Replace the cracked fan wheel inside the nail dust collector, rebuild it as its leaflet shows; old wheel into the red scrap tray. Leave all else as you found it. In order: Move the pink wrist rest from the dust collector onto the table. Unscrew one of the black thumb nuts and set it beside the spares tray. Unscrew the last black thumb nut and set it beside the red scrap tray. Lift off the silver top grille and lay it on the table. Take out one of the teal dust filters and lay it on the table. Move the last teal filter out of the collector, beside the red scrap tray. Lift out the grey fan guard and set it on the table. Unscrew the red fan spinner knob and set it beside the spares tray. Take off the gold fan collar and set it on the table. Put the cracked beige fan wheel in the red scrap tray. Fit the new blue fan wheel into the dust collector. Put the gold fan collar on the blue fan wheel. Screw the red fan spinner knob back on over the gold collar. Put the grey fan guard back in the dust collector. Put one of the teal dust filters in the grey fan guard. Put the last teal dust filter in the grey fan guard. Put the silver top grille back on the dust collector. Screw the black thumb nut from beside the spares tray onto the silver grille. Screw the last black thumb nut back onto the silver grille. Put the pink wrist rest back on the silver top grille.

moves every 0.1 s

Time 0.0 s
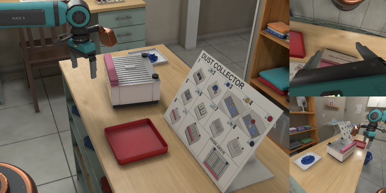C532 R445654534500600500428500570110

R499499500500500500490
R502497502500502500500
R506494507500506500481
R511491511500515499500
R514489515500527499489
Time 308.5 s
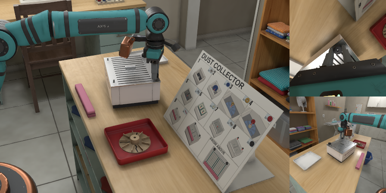C532 R514663543501600499477500403027

R499502500
R499502500501500501500
R499498500500500500500
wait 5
R499499500
hold
hold
hold
hold
R498499499500520500500
R498499499501541500500
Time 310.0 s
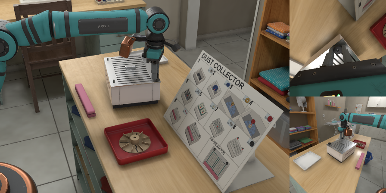C532 R514663543500600500474500403027

R498499498501559500500
R498499498501566500500
R498499498501568500500
R498499499501569499500
R498499499500570499500
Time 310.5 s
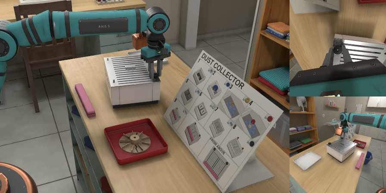C532 R514663543500600500412500453027

R498499499500570499500
R498499498500570499500
R497499498500570499500
R497499498500570499500
R497499498500570499500
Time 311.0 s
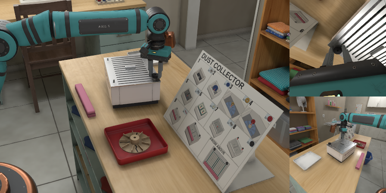C532 R514663543500600500409500542027

R497499498500570500500
R497499498500566500510
R497499498499549500500
R497499499499529500500
hold
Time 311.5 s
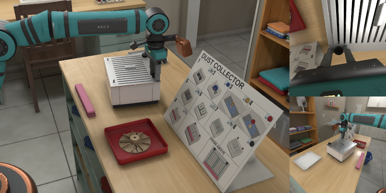C532 R514663542500600500465500594037

R499499501500500500500
R499499500500480500500
R499499500500460500500
R499499500500443500500
R499498500500435500500
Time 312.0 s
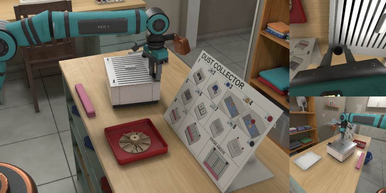C532 R514664543500600500440500580037

R498498500500432500500
R498498500500431500500
R498498500500431500500
R499498500500431500500
R499498500500431500500
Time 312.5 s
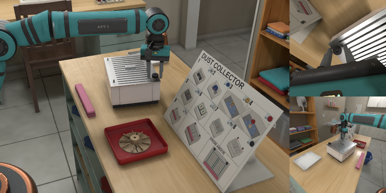C532 R514663543500600500400500501037

R499499500500431500500
R499499500500431500500
R499499500499431500500
R499498500499431500500
R498498500499434500500
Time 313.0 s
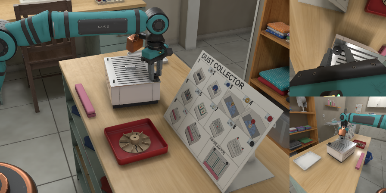C532 R514664543501600500439500421037

R498498500500451500500
hold
hold
hold
hold
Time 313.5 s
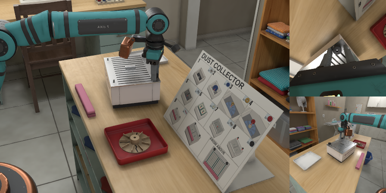C532 R514663543501600500477501403037

hold
R499498500499500500464
hold
hold
hold
R499499499500504500500
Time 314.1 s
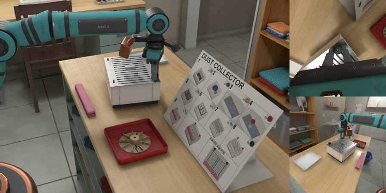C532 R514663543500600500477500403027

R499499499500521500500
R499499499500541500500
R499499499500557500500
R499499499500565500500
R498499499500568500500
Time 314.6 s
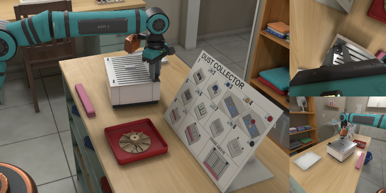C532 R514663543500600500434500425027

R498499499500569500500
R498499499500570500500
R498499499500570500500
R498499499501570500500
R498499498501570500500
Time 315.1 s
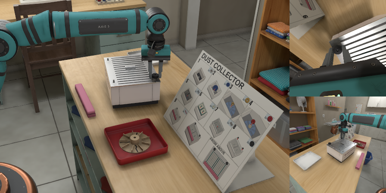C532 R514664543500600500400500507027

R498499498501569500500
R497499498500569500500
R497499498500570500500
R497499499500567500510
R497499499500550500500
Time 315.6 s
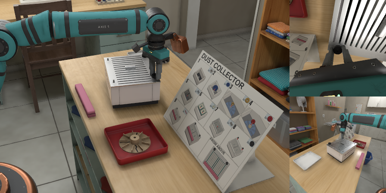C532 R514664543501600500445500583033

hold
hold
R499499500500500500500
R499498500500480500500
R498498500499460500500
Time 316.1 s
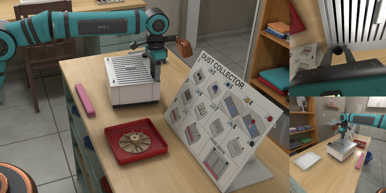C532 R514664542501600500464500593037

R498498500499443500500
R498498500499435500500
R499498500500432500500
R499498500500431500500
R499498500500431500500
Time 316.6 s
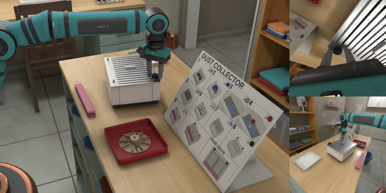C532 R514664543501600500407501537037

R499498500500431500500
R499498500500431500500
R499499500499431500500
R498499500499431500500
R498499500499431500500
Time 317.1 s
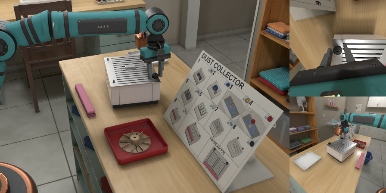C532 R514664543501600500414501448037

R498498500499431501500
R499498500499434501500
R499498500499452501500
R499498500500472500500
hold
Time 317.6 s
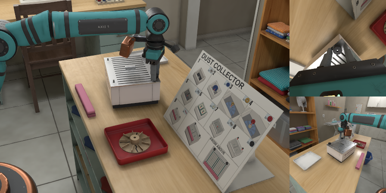C532 R514664543500600500474500403037

hold
R498499500500499500500
hold
hold
R499498500500500500463
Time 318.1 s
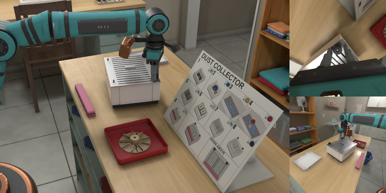C532 R514664543500600500477500403037

hold
hold
hold
R499498500500503500500
R499499500500521500500
R499499500500541500500
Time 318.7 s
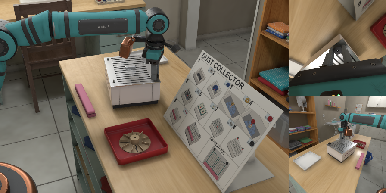C532 R514664543500600500473500404026

R499499500500557500500
R499499499500565499500
R499499499500567499500
R499499499500569499500
R498499499500569500500
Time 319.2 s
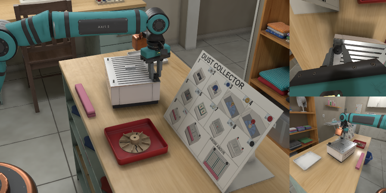C532 R514664543500600500411500454026

R498499499501569500500
R498499499500569499500
R498499499500569499500
R498499499500569499500
R498499499500569499500
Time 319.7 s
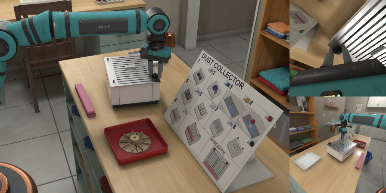C532 R514664543500600500410500543026

R497499499500569499500
R497499499500566499510
R497499499500549500500
hold
R499499500500512500500
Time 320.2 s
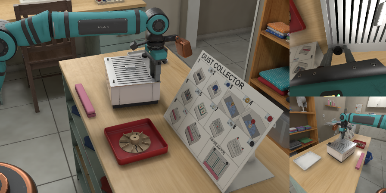C532 R514664542500600500465500594036

R499499500500500499500
R499498500500480499500
R498497500500459499500
R498497500500443500500
R499498500499435500500
